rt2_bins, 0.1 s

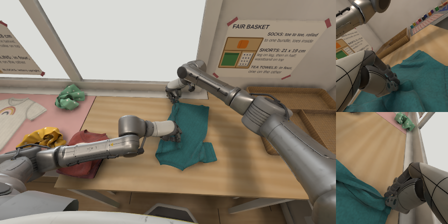R 700 63 874, -1 -9 -100, 9 99 -9, 0, tips 17 42 134, 25 55 136, 6 54 137, -11 51 131. L 453 25 885, 15 -36 -92, -36 85 -39, 0, tips 18 -48 134, 26 -59 137, 6 -54 137, -11 -52 131. Base. Head 9 52. Camera 131 13 1493, 61 9 -79, 15 -99 0

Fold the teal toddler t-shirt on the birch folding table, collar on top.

0 128 128 128 142 127 128 255 128 128 128 128 128 128 128 128 128 128 128 128 128 128 128 129 129 128 255 128 128 128 128 128 128 128 128 128 128 128 128 128 128 128 128 128
